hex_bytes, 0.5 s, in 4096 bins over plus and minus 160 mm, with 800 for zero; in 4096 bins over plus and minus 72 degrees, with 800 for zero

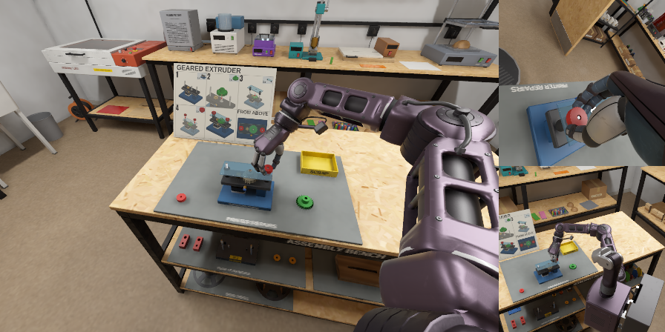R 50 362 397, 0 100 0, -87 0 -50, 20, tips 13 23 104, 20 56 105, 5 56 105, -9 36 47, -18 35 43. Base. Head -24 42. Camera 492, 0 67 75, 100 0 0

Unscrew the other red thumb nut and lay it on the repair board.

800801806802804B4BA117FA6CC85881A8C582B80E8BF82D80C7F4801800800800800800800800800
